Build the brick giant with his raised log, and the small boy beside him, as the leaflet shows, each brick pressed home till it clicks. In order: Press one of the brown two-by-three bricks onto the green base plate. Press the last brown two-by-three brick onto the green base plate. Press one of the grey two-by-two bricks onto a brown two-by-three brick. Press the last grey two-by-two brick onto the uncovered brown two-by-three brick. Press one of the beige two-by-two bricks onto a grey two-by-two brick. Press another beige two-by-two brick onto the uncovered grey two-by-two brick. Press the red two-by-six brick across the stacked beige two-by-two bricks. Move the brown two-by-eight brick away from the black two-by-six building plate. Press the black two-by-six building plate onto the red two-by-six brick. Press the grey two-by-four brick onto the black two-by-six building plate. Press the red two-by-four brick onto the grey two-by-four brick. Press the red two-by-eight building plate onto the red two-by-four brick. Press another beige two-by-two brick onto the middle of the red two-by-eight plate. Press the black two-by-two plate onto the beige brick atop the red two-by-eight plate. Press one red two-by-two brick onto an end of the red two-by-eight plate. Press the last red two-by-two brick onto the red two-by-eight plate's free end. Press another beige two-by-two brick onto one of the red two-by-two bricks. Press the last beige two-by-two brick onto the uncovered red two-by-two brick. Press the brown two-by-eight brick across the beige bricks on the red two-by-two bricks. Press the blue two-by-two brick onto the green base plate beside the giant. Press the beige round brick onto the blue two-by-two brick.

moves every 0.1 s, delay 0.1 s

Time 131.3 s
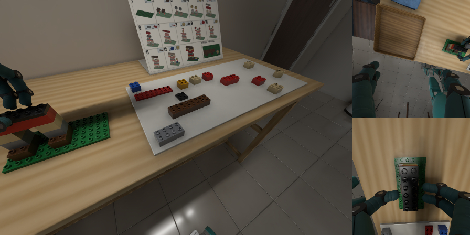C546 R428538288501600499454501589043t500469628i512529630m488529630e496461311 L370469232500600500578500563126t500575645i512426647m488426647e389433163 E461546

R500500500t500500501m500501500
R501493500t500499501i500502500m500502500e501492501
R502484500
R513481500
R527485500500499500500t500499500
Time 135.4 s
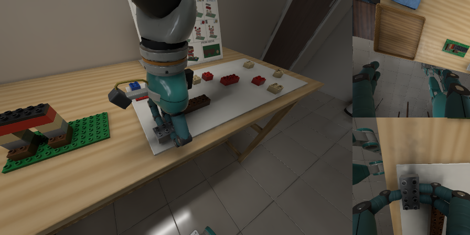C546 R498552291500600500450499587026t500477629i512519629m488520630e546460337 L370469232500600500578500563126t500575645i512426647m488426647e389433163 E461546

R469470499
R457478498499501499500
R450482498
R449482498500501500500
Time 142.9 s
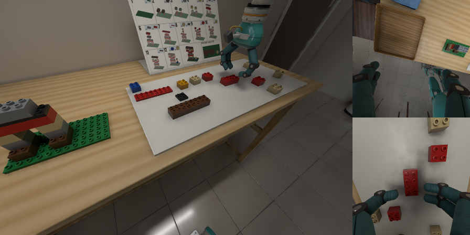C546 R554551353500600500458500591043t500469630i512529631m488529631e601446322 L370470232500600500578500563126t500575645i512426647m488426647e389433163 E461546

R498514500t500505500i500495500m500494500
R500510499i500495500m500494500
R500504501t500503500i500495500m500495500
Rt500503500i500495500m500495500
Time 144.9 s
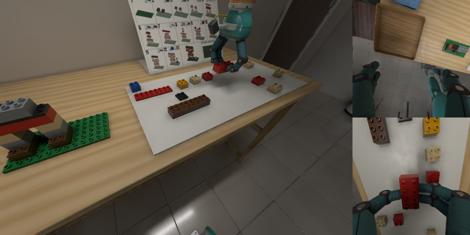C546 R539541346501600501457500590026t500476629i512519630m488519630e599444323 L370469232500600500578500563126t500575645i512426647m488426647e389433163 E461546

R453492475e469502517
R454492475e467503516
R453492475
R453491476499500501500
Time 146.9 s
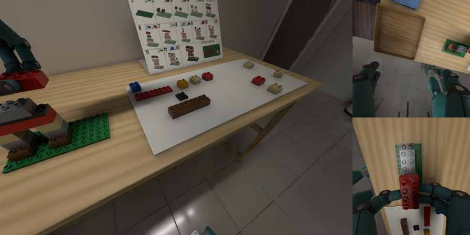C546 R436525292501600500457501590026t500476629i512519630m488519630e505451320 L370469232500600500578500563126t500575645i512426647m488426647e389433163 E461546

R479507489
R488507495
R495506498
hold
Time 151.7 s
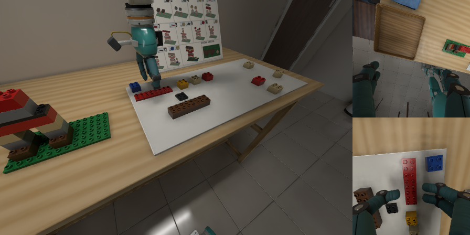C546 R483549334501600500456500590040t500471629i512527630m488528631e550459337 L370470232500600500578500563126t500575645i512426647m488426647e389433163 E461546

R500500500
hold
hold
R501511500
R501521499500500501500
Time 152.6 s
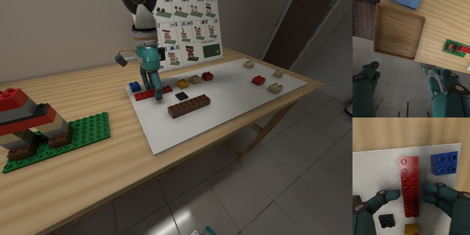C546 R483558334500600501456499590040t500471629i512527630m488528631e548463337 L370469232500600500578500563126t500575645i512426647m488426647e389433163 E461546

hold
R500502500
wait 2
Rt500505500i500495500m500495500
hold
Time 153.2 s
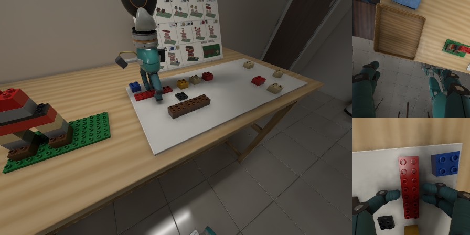C546 R483558334500600501456499590040t500471629i512527630m488528630e548463337 L370469232500600500578500563126t500575645i512426647m488426647e389433163 E461546

hold
Ri500495501m500495501
Rt500502501
Rt500502501i500495500m500495500
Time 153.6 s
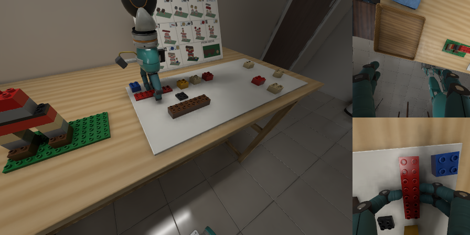C546 R483558334500600501456499590029t500476629i512521631m488521631e548463337 L370469232500600500578500563126t500575645i512426647m488426647e389433163 E461546

Rt500501499i500498499m500498499
Rt500508496i500493496m500493496
Rt500514493i500489494m500489494
Rt500515492i500487494m500488494
Rt500517492i500486495m500487495
hold
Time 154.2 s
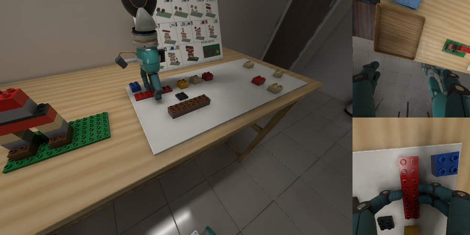C546 R483558334500600501456499590026t500477629i512519630m488520630e548463337 L370469232500600500578500563126t500575645i512426647m488426647e389433163 E461546

hold
Ri500486494m500486494
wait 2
R501498500
R500493500
R499483499
R498474498
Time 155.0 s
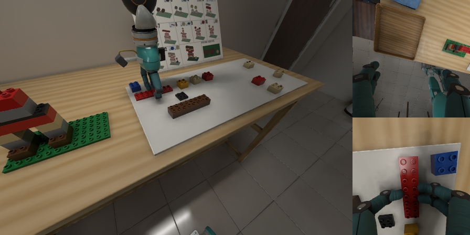C546 R483556334500600501456499590025t500477630i512519630m488519630e548463337 L370469232500600500578500563126t500575645i512426647m488426647e389433163 E461546

R490467493
R480464486499500500500
R471465480t500517489m500487494e476484497
R465468476e468485494
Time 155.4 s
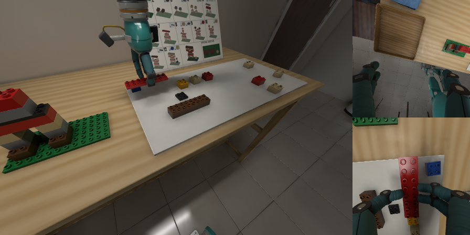C546 R477541330499600500456499590025t500477630i512519630m488519630e544454337 L370469232500600500578500563126t500575645i512426647m488426647e389433163 E461546

R462470475e465488492
R462470474e465488490
R463472473
R461472474t500515492i500486494m500486494
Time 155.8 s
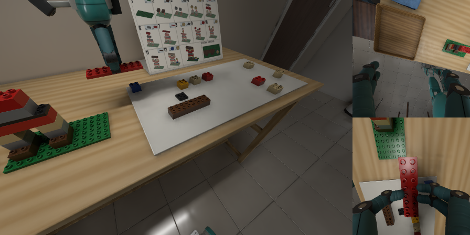C546 R463530320500600500456500590020t500480628i512517630m488517630e533451334 L370470232500600500578500563126t500575645i512426647m488426647e389433163 E461546

R459481472499500500500
R457490471
R456496470e455502475
R456499471t500517490i500487493m500486493e456502471
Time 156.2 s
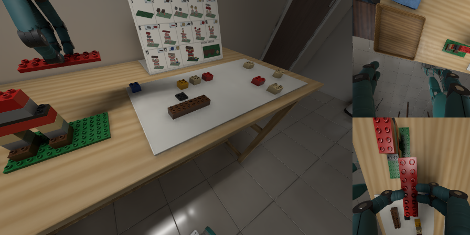C546 R445521308500600499456501590020t500479629i512516630m488516631e515449326 L370470232500600500578500563126t500575645i512426647m488426647e389433163 E461546

R462502474500501500500e463504472
R470502479
R481506487
R489508493
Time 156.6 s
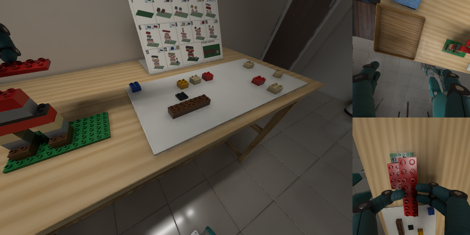C546 R427521296501600499456501590020t500479630i512516631m488517631e497451313 L370469232500600500578500563126t500575645i512426647m488426647e389433163 E461546

R495507498
hold
R500501500
hold
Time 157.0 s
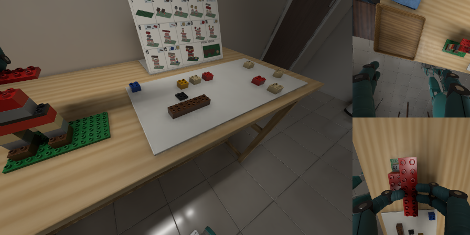C546 R425523295500600499456501590020t500479630i512516631m488517631e496452311 L370469232500600500578500563126t500575645i512426647m488426647e389433163 E461546

hold
hold
R503499493497499499500
R506499486494499497500
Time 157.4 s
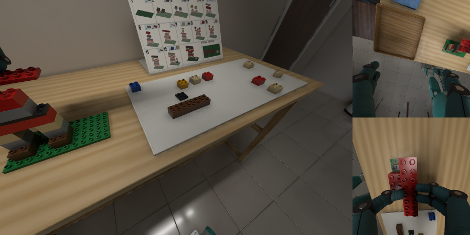C546 R425523295500600499456501590020t500479630i512516630m488517631e496452311 L370469232500600500578500563126t500575645i512426647m488426647e389433163 E461546

R507501485495500497500
R506502487498500499500
R504503492
R502504497
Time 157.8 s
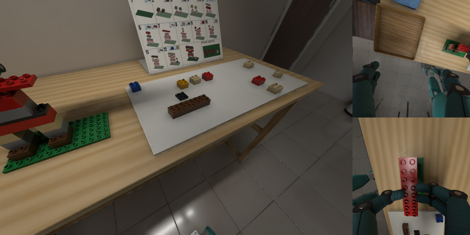C546 R428524288503600493456507589020t500479630i512516630m488516631e496453312 L370469232500600500578500563126t500575645i512426647m488426647e389433163 E461546

R500505500
R499505501
R500503500
R500502500
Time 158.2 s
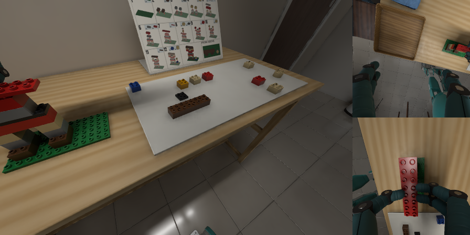C546 R428526288503600493456507589020t500479630i512516630m488516631e496454312 L370469232500600500578500563126t500575645i512426647m488426647e389433163 E461546

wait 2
R501506501
R501511501
R501514501
R501516502
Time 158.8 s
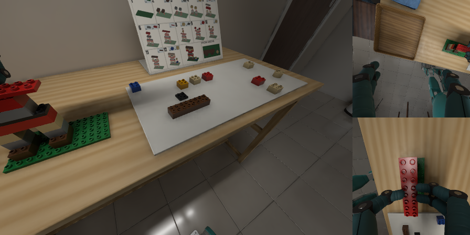C546 R428526288503600493456507589020t500479629i512516630m488517631e496455312 L370469232500600500578500563126t500575645i512426647m488426647e389433163 E461546

hold
R502513501
hold
hold
R501506501t500513494i500490496m500490496
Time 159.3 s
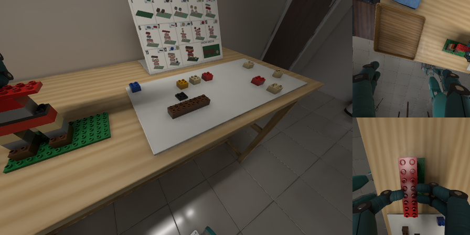C546 R428527289502600493456507589021t500479628i512516630m488516630e496456312 L370470232500600500578500563126t500575645i512426647m488426647e389433163 E461546

R501500500t500505498i500496499m500496499
R500499500t500499500i500501500m500501500
R500499500t500498500i500502500m500502500
Rt500496500i500504500m500504500
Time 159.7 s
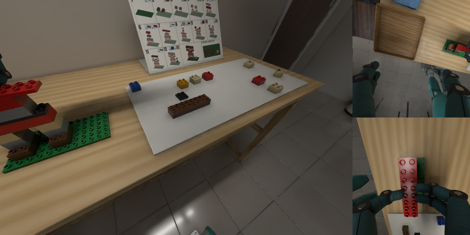C546 R428527288503600493456508589021t500478629i512516630m488516630e496455312 L370469232500600500578500563126t500575645i512426647m488426647e389433163 E461546

Rt500495500i500505500m500505500
Rt500490502i500514500m500514500
R500500500t500493501i500515500m500515500
Ri500514500m500514500
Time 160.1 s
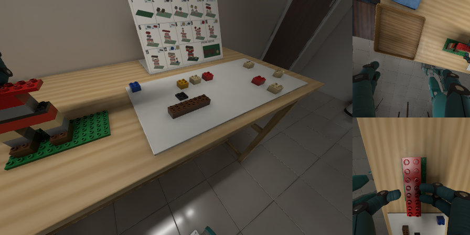C546 R428526288503600493456507589038t500470630i512526630m488525630e496455312 L370469232500600500578500563126t500575645i512426647m488426647e389433163 E461546

Rt500499500i500509500m500510500
R500500500
Rm500503500
R500500500i500499500m500501500
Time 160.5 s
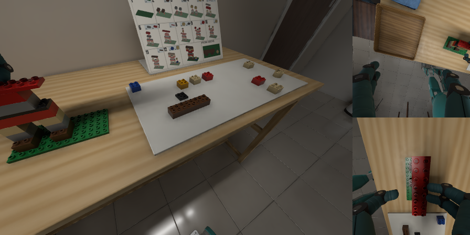C546 R428526288503600493456507589051t500468630i512537630m488536630e496455312 L370469232500600500578500563126t500575645i512426647m488426647e389433163 E461546

Ri500498501m500499501
Ri500496501
Ri500495501m500498501
Rt500500499i500495500m500497500
Rt500497504i500504509m500506509
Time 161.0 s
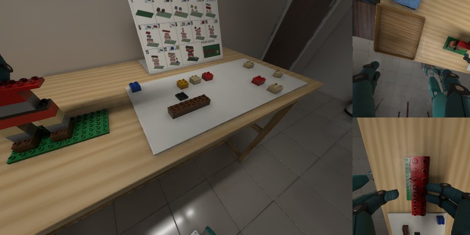C546 R428526288503600493456507589048t500468630i512534631m488533631e496455312 L370469232500600500578500563126t500575645i512426647m488426647e389433163 E461546

R500502500t500492510i500505513m500507512
Rt500491511i500506513m500508513e499498499
Ri500508510m500510509
R500510500t500496503i500512508m500514508
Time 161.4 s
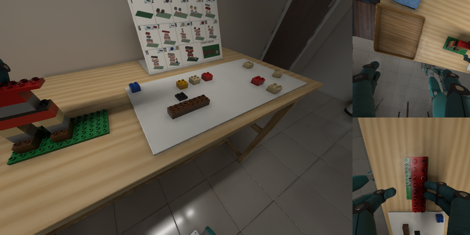C546 R427524289502600495456506590057t500460640i512533641m488533641e496453312 L370469232500600500578500563126t500575645i512426647m488426647e389433163 E461546

R500511500t500497502i500514506m500516506
R501510499t500499500i500517505m500504499
R501509499t500501499i500519504m500496496
R500509500i500520504m500494496
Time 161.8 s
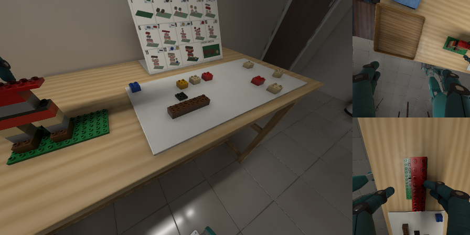C546 R428523289501600495456505590065t500457642i512534643m488544645e496452313 L370470232500600500578500563126t500575645i512426647m488426647e389433163 E461546

R500508501i500520503
Ri500500498
Ri500491496
R501499499
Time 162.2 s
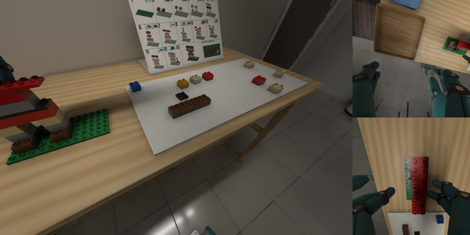C546 R428525289503600494456507589068t500458641i512546645m488541643e496453312 L370469232500600500578500563126t500575645i512426647m488426647e389433163 E461546

Ri500495498
Ri500498499
R500499500
R500497500
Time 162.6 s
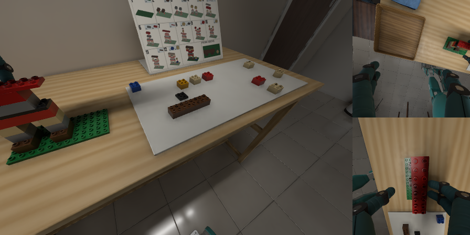C546 R428525288503600493456507589066t500458641i512541643m488541643e496453312 L370469232500600500578500563126t500575645i512426647m488426647e389433163 E461546

R500495500
hold
hold
hold
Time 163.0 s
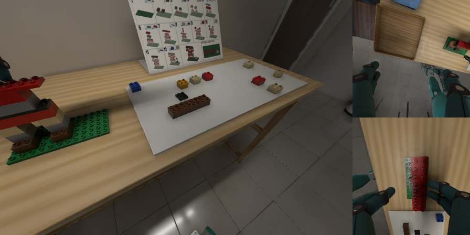C546 R428523288503600493456507589066t500458641i512541643m488541643e497453312 L370469232500600500578500563126t500575645i512426647m488426647e389433163 E461546

hold
R501491500t500500499i500498498m500499498
R503482502t500504493i500495493m500495493
R513481509
R525487517500499500500t500504495i500496493m500496493
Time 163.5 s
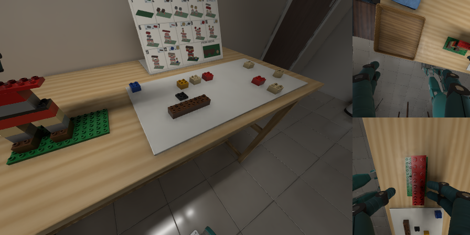C546 R429518289503600494456507589059t500461638i512537638m488537638e497450313 L370469232500600500578500563126t500575645i512426647m488426647e389433163 E461546

R534493525t500502497i500496493m500496493
R539499529501499500500i500496495m500496495e538492527
R541505530501499500500t500501498e540494525
R541508529501499500500t500502497
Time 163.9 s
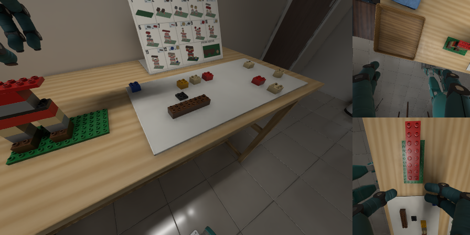C546 R445516300502600495454505589051t500464633i512532631m488532631e511447323 L370469232500600500578500563126t500575645i512426647m488426647e389433163 E461546

R541512529t500503499
R540514529500499500500t500502501i500498499m500498499
R539515529501499500500t500500501i500501500m500500499
R539515529501499500500t500501498i500501500m500501500e539501510
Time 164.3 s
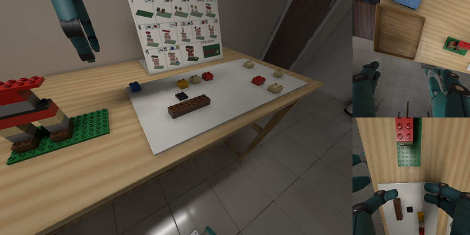C546 R465522314501600496453504588047t500467632i512531630m488531630e534448334 L370469232500600500578500563126t500575645i512426647m488426647e389433163 E461546

R540515529501499500500m500501501
R540515529501499500500
R540516529
R540515529501499500500
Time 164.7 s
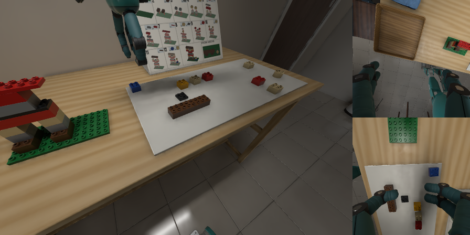C546 R482529327501600497452503588047t500468630i512532630m488532631e552450337 L370470232500600500578500563126t500575645i512426647m488426647e389433163 E461546

R540515529
R540515529501499500500e536500497
R540515529e534499496
R540515529501499500500e532500495
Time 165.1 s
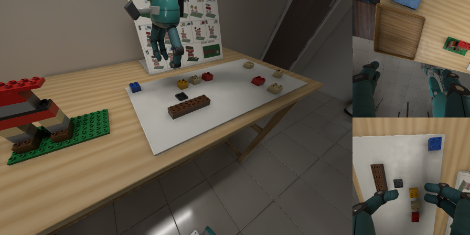C546 R500535340500600499450501587047t500468630i512532630m488532631e569450336 L370469232500600500578500563126t500575645i512426647m488426647e389433163 E461546

R540516528501499500500e530501494
R538513528501499501500
R533516523501499500500
R525517517501499500500
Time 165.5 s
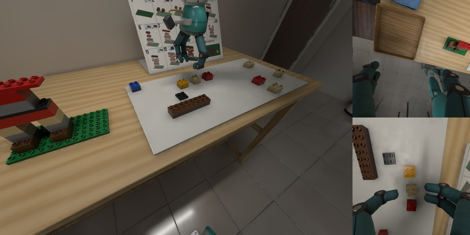C546 R516542351500600500449500586047t500468630i512532630m488532631e580451333 L370469232500600500578500563126t500575645i512426647m488426647e389433163 E461546

R514516511
R505514505
R501508501
hold
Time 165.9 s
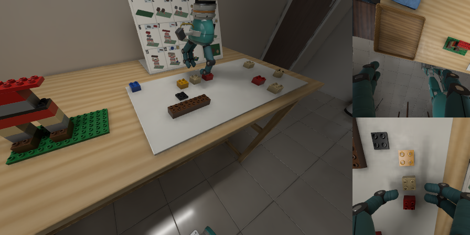C546 R520547354500600500449500586047t500468630i512532630m488532631e582453333 L370469232500600500578500563126t500575645i512426647m488426647e389433163 E461546

hold
R499509498t500503500i500496501m500496500
R498518497t500504500i500495501
R499520498t500505500i500495500m500495500
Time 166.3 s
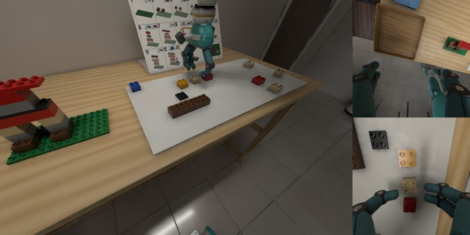C546 R520550354500600500449500586044t500469630i512530631m488530631e581454333 L370469232500600500578500563126t500575645i512426647m488426647e389433163 E461546

R500515500t500505500i500495500m500495500
R500510499t500504500i500495500m500495500
R500505499t500503500i500495500m500495500
R500502500t500502500i500495500m500495500
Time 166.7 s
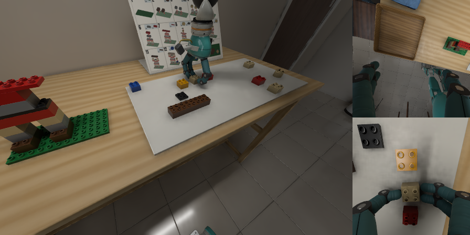C546 R520556353500600500449500586033t500474630i512524631m488524631e579457334 L370469232500600500578500563126t500575645i512426647m488426647e389433163 E461546

Rt500502500i500495500m500495500
Rt500498500i500499500m500499500
Rt500505497i500495497m500495497
Rt500512494i500491495m500491495
Rt500517491i500487493m500487493
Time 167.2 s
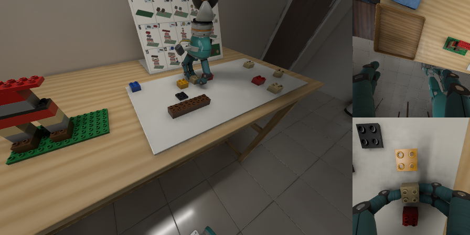C546 R520556353500600500449500586028t500475629i512520630m488520630e579457334 L370469232500600500578500563126t500575645i512426647m488426647e389433163 E461546

Rt500515492
Rt500516492i500486494m500486494
R500498500m500486495
R500491500
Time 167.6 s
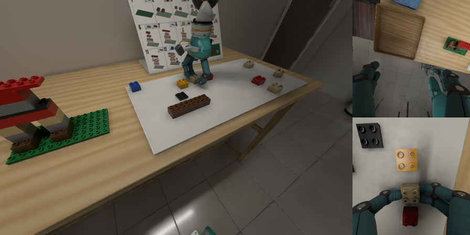C546 R520556353500600500449500586026t500477629i512520630m488520629e579457334 L370469232500600500578500563126t500575645i512426647m488426647e389433163 E461546

R499482500
R495473496e502484498
R488468492500501500500
R476471484
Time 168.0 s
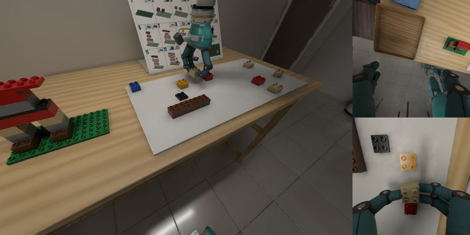C546 R518547352500600501449499586026t500477629i512520630m488519630e580454333 L370469232500600500578500563126t500575645i512426647m488426647e389433163 E461546

R465480476499502499500
R458484474
R457485473499501500500
R458485472e465497505
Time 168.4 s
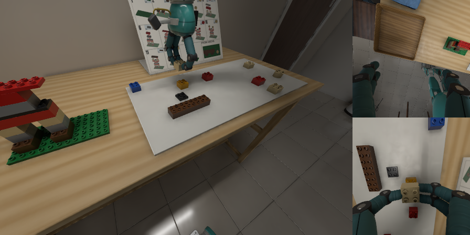C546 R503538342500600500451500587026t500477629i512519630m488519630e573451335 L370470232500600500578500563126t500575645i512426647m488426647e389433163 E461546

R459486472500501500500
R458486473500502500500
R458486472499502500500
R458485473
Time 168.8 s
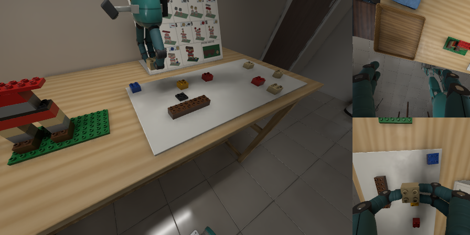C546 R485532330501600500453500588026t500477629i512519630m488519630e557451337 L370470232500600500578500563126t500575645i512426647m488426647e389433163 E461546

R459485472500501500500e458496496
R458485472500501500500e457494493
R458486472499501500500e457496490
R458485473e458496487
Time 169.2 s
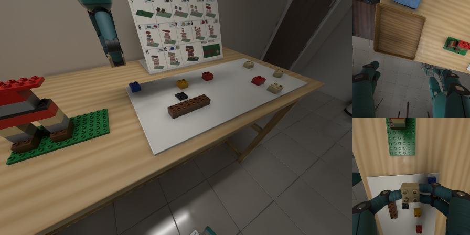C546 R464524317501600499454501589026t500477629i512519630m488519630e533449334 L370469232500600500578500563126t500575645i512426647m488426647e389433163 E461546

R459487473500502500500e458497485
R458488472e458498482
R458490472500501501500e458499479
R457493472500501501500e459501475
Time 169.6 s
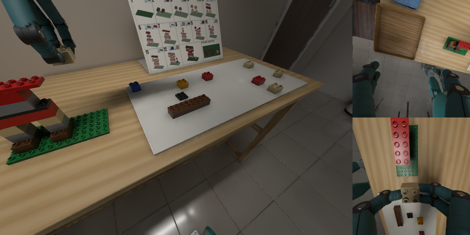C546 R445519305501600499456501590026t500477629i512519630m488519630e515448326 L370469232500600500578500563126t500575645i512426647m488426647e389433163 E461546

R459498472e459504473
R464501476500501500500e465505474
R471504481e473506477
R481505488500501501500e483505484
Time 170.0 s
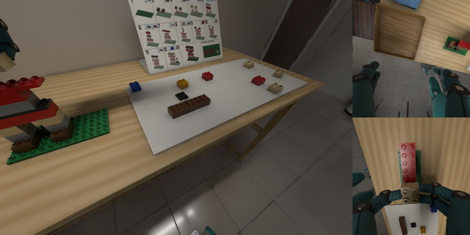C546 R430519295502600498457502590026t500477629i512519630m488519630e502449317 L370469232500600500578500563126t500575645i512426647m488426647e389433163 E461546

R490508493
R496507498
R499503500
hold
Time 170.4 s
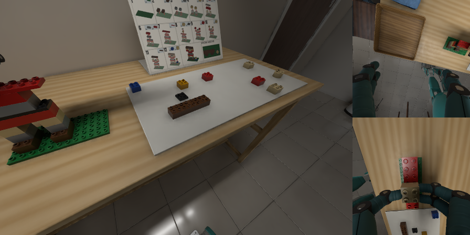C546 R426522292501600498458502591026t500477629i512519630m488519630e496452312 L370470232500600500578500563126t500575645i512426647m488426647e389433163 E461546

hold
R500500500
hold
R500501500
R500503500499500499500
R499506500499500498500
R499506500
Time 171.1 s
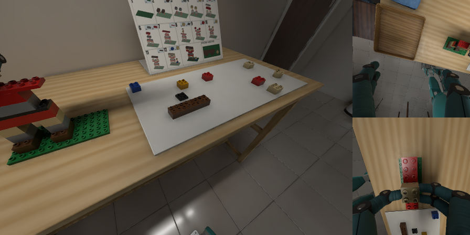C546 R426522292501600498458502591026t500477629i512519630m488519630e496452312 L370470232500600500578500563126t500575645i512426647m488426647e389433163 E461546

R500505500
R500504500
hold
Ri500487495m500486493
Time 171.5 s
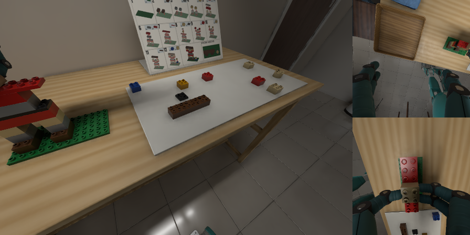C546 R426525292502600498458503591026t500477629i512519630m488519630e496454311 L370470232500600500578500563126t500575645i512426647m488426647e389433163 E461546

R500501500500500499500
hold
hold
R500504500
